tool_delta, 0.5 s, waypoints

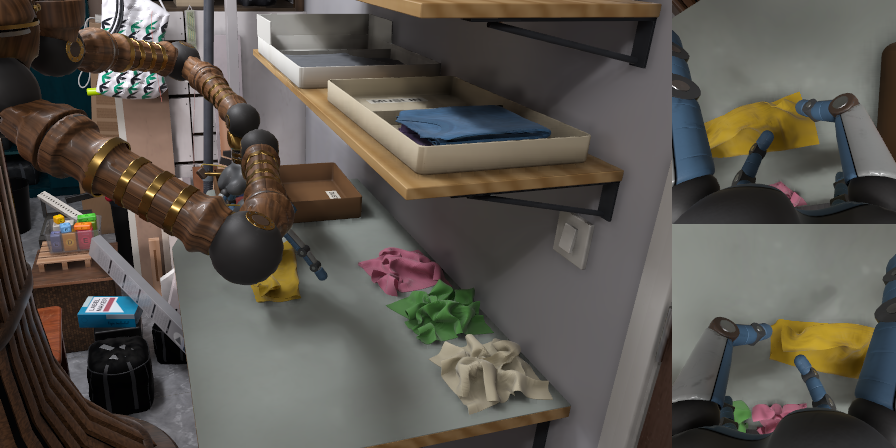R -148 673 1249, 0 100 2, 37 -1 93, 54, tips 0 -37 179, 146 0 157, 0 37 179, -146 0 157. L -211 673 1465, 1 100 -2, -65 2 76, 54, tips 0 36 179, 146 0 158, 0 -37 179, -145 0 157. Camera 1552, 1 41 91, 100 -3 0

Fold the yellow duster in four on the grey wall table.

R478476476500500496499t500500500i500500500m500500500r500500501 L496507473500500500500t500501500i500500500m500500500r500500500
